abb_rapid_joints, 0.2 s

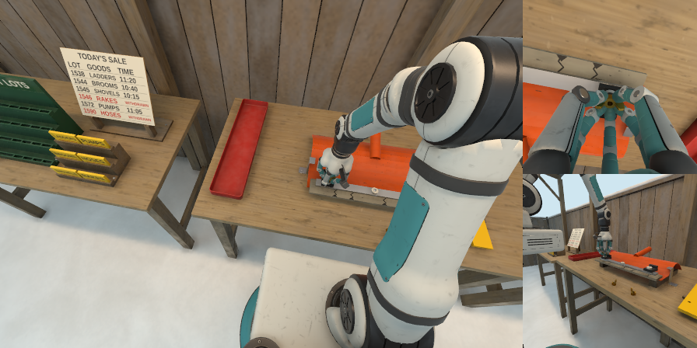R joints -6 24 123 0 33 -42, 492 48 106, 0 0 -100, 66 75 0, 9, tips 0 -18 147, 18 -5 145, 7 9 147, -5 7 146, -10 -3 147. Torso joints 751. Base. Camera 11 201 833, 52 10 -85, 20 -98 0
MoveAbsJ [-6.3,23.7,123.1,-0.2,33.0,-42.2], vmax, fine, tool0;
g_MoveTo 9.4;
Set_thumb [0.0,-18.5,146.7];
Set_index [18.0,-5.1,145.3];
Set_middle [6.8,8.8,147.0];
Set_ring [-4.8,7.1,146.5];
Set_little [-10.3,-3.3,147.2];
Set_torso [750.9];
Set_base [0.0,0.0,0.0];

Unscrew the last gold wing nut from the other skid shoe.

MoveAbsJ [-6.7,23.2,123.2,-0.4,33.6,-60.0], vmax, fine, tool0;
g_MoveTo 0.0;
Set_thumb [0.0,-5.6,139.7];
Set_index [2.4,-1.9,136.4];
Set_middle [-5.8,-8.8,133.0];
Set_ring [6.0,-7.8,133.8];
Set_little [10.7,2.8,133.2];
Set_base [0.1,-0.1,0.0];
